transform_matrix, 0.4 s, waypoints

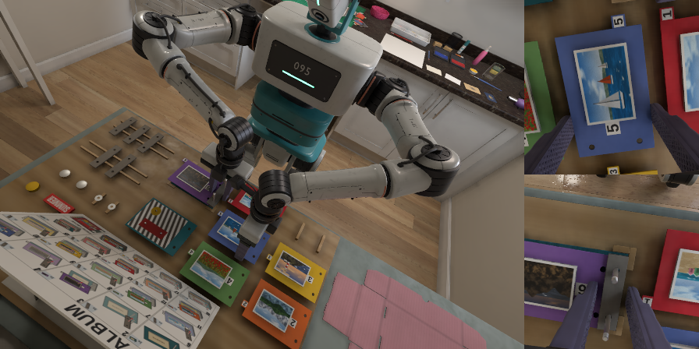R 426 -42 30, 0 -5 -100, 0 100 -5, 36. L 505 111 32, 1 0 -100, -100 0 -1, 95. Camera 793 135 684, -61 -12 -78, -47 86 23
right matrix: -1.000 -0.001 -0.001 0.426 -0.001 0.999 -0.055 -0.042 0.001 -0.055 -0.999 0.030; gripper: 0.036
left matrix: 0.000 -1.000 0.007 0.505 -1.000 0.000 0.003 0.111 -0.003 -0.007 -1.000 0.032; gripper: 0.095

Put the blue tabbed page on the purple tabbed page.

right matrix: -1.000 -0.002 -0.002 0.426 -0.001 0.999 -0.053 -0.041 0.002 -0.053 -0.999 0.030; gripper: 0.000
left matrix: 0.000 -1.000 0.003 0.505 -1.000 0.000 0.003 0.110 -0.003 -0.003 -1.000 0.032; gripper: 0.110
